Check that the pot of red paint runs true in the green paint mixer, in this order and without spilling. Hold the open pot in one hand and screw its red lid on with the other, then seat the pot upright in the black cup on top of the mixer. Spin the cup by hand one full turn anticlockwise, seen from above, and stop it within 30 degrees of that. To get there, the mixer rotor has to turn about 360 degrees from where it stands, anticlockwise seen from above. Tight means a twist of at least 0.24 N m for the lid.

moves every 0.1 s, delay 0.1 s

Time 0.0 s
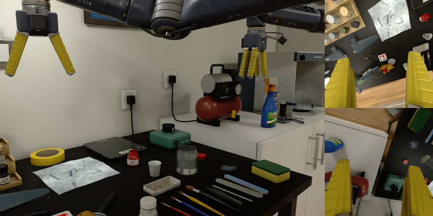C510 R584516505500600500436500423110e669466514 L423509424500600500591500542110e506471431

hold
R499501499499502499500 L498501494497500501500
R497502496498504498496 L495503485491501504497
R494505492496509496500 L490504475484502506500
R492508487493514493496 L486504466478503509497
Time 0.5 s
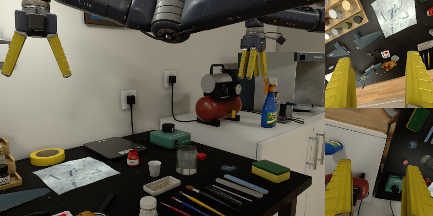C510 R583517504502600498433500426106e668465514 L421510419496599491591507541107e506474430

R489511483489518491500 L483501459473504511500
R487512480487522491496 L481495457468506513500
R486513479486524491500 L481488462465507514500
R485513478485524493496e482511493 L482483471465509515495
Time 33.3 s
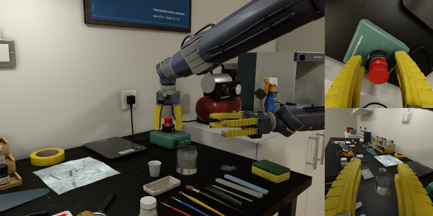C510 R541548449403500478478500597075e683540478 L505569524500600500402500518069e528495442

hold
hold
hold
L500500500
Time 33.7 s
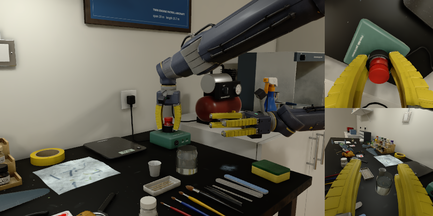C510 R541548449403500478478500597075e683540478 L505569524500600500402500519044e528495442

hold
hold
L500500500500495500500
L500500500500487500500
L500500500500477500500
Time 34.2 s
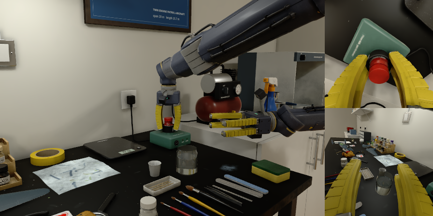C510 R541548449403500478478500597075e683540478 L505569524500600500401500513044e528495442

L500500500500467500500
L500500500500458500500
L500500500500452500500
L500500500500450500500
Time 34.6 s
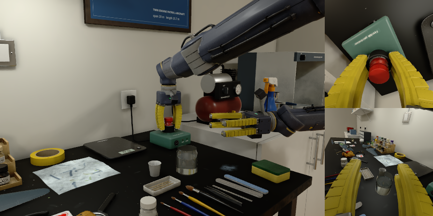C510 R541548449403500478478500597075e683540478 L505569524500600500409500459044e528495442

L500500500500449500500
L500500500500449500500e498498500
L500500500500449500500
L499500500500449500500
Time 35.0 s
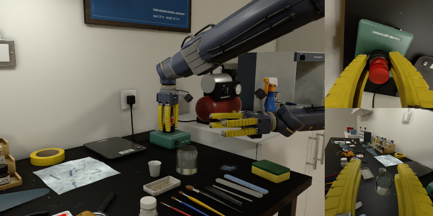C510 R541548449403500478478500597075e683540478 L505569524500600500456500410044e528495442

L500500500500449500500
L500500500500449500500
L500500500500449500500
L499500500500449500500
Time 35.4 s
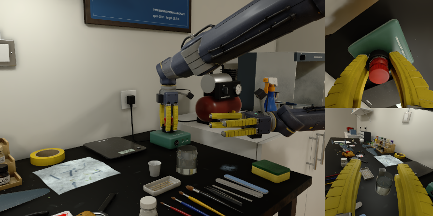C510 R541548449403500478478500597075e683540478 L505569524500600500532500405044e528495442

L500500500500449500500
L500500500500449500500e499497500
L500500500500449500500
L499500500500449500500
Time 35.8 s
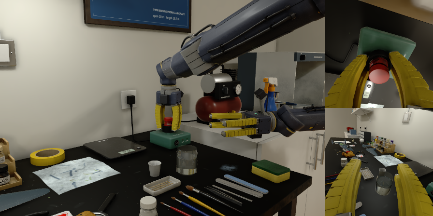C510 R541548449403500478478500597075e683540478 L505569524500600500593500464044e528495442

L499500500500449500500
L499500500500449500500
L500500500500449500500
L500500500500449500500
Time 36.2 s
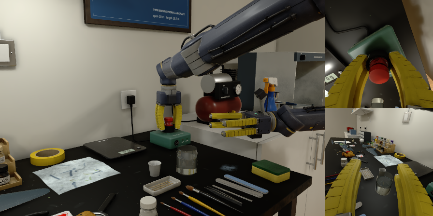C510 R541548449403500478478500597075e683540478 L505569524500600500591500540044e528495442

L500500500500449500500
L499500500500449500500e499497501
L499500500500449500500
L499500500500449500500
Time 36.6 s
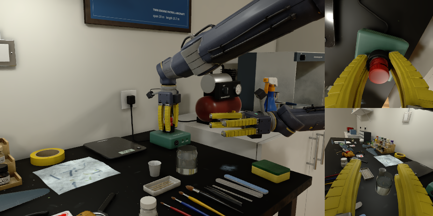C510 R541548449403500478478500597075e683540478 L505569524500600500536500593044e528495442

L500500500500449500500
L500500500500449500500
L500500500500449500500
L499500500500449500500
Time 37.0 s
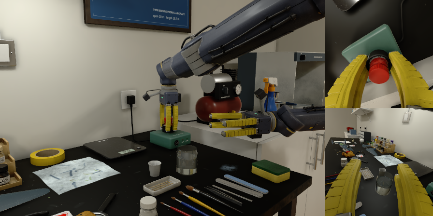C510 R541548449403500478478500597075e683540478 L505569524500600500460500592044e528495442

L499500500500452500500
L500500500500469500500e498498499
L500500500500487500500
L500500500500495500500
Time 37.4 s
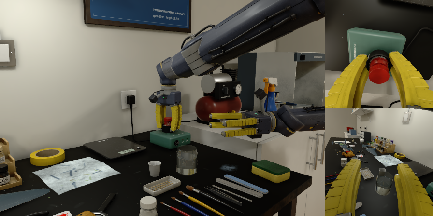C510 R541548449403500478478500597075e683540478 L505569524500600500417500555044e528495442

L500500500500496500500
L500500500500497500500
L500500500500497500500
L500500500500496500500
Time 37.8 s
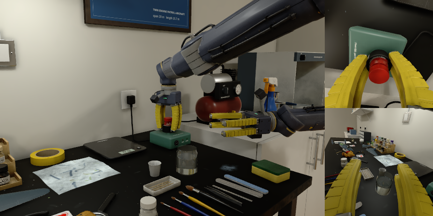C510 R541548449403500478478500597075e683540478 L505569524500600500414500550044e528495442

L501498503501497500500e504504501
L503496506502497500500e511510503
L502496505501496500500e516514504
L499499500500495500500e517515503
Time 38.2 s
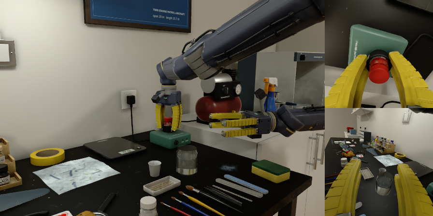C510 R541548449403500478478500597075e683540478 L505569525500600501411500545044e530497442

L498499498500496500500e514512502
L498499498500496500500e512509502
L499499498500496500500e511507503
L499500497499496500500e510505503
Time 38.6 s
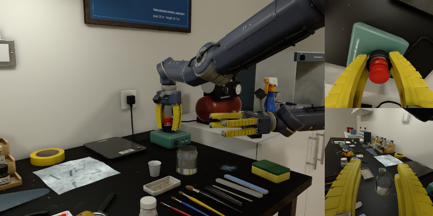C510 R541548449403500478478500597075e683540478 L505569525500600501408500539044e537502444

R500500500 L499500498499496501500e509503503
L498500498500496501500e508503503
L498500498500496500500e508503503
L498500498500494500500e512501505
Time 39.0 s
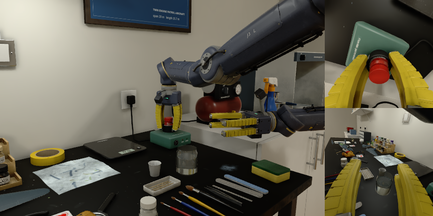C510 R541548449403500478478500597075e683541478 L505569525500600501406500534044e541503446

L498499498499490500500e517499508
L498500497499491500500e515498507
hold
L499500497499499500500
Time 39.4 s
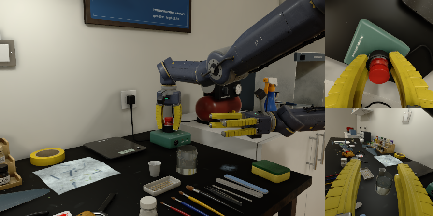C510 R541548449403500478478500597075e683541478 L505569525500600501403500523044e547503449

hold
hold
L498500497500500500529
hold
hold
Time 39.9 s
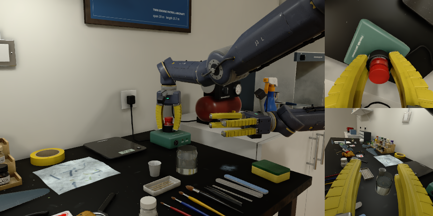C510 R541548449403500478478500597075e683541478 L505569524500600501402500522044e547503449

hold
L499500499
hold
R500500500
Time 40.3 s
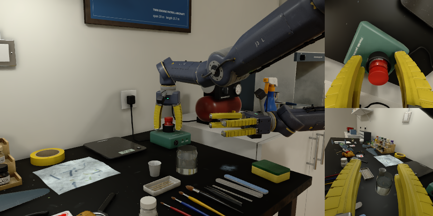C510 R541548449403500477477500597075e683541478 L505569524500600500402500522068e547504449

hold
L500497500500501500500
L500493500500503500500
L500486500500506500500
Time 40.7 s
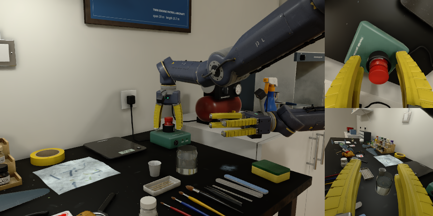C510 R541548449403500478478500597075e683541478 L505569524500600500403500523073e547504449

L500477500500511500500
L501468500500514500500
L501461500499517500500
L500459501499517500500
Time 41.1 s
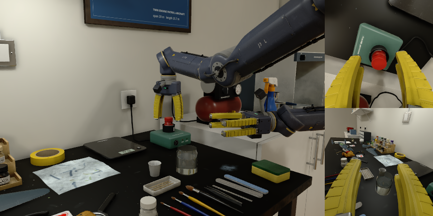C510 R541548449403500478478500597075e683541478 L505557524500600501408500540073e550504450

L499460500499516500500
L500468500499513500500
L501478500500508500500
L500488500500504500500
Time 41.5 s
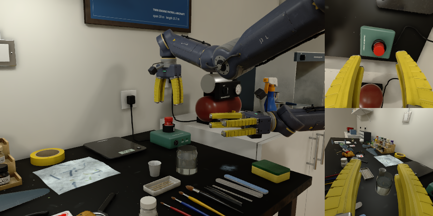C510 R541548449403500478478500597075e683541478 L505541524500600500419500559073e552499453

hold
hold
hold
hold
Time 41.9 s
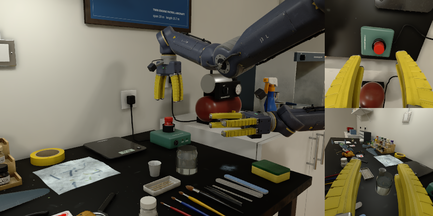C510 R541548449403500478478500597075e683540478 L505539524500600500421500561073e553497454

hold
hold
hold
hold
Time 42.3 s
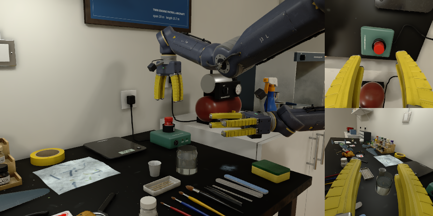C510 R541548449403500478478500597075e683540478 L505539524500600500421500561073e552497454

hold
hold
hold
hold
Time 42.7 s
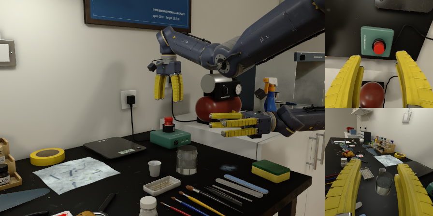C510 R541548449403500478478500597075e683540478 L505539524500600500421500561073e552497454

done
